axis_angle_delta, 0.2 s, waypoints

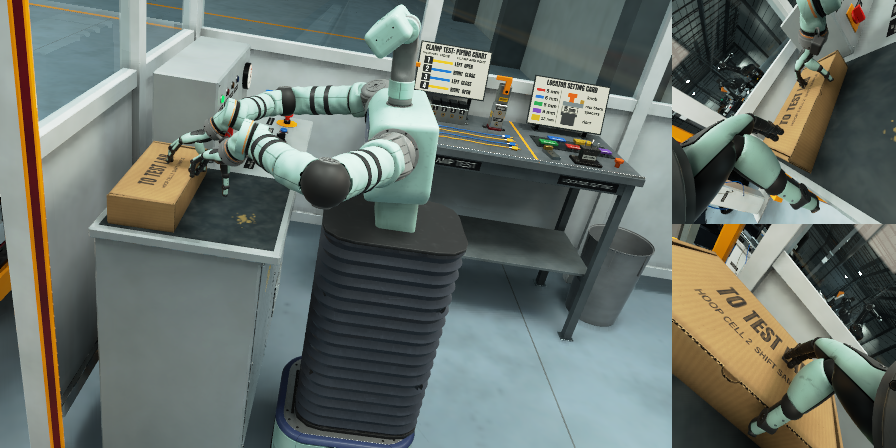R 579 -42 988, 15 0 -99, 99 1 15, 81, tips 13 -10 103, 18 89 104, 4 83 106. L 463 199 1055, 15 -9 -98, -84 52 -17, 81, tips 13 10 103, 18 -90 104, 3 -90 105. Base. Camera 211 1509 1676, -4 -89 -46, -99 -3 15

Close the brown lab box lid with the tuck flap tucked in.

right position: -1.0 -0.4 2.5; rotation: -0.03 0.25 0.97 1.0; thumb: 0.0 -0.1 0.0; index: 0.0 0.0 0.0; middle: 0.0 0.0 0.0
left position: 0.0 0.0 0.0; thumb: 0.0 0.0 0.0; index: 0.0 0.0 0.0; middle: 0.0 0.0 0.0
base: 0.0 0.0 0.0
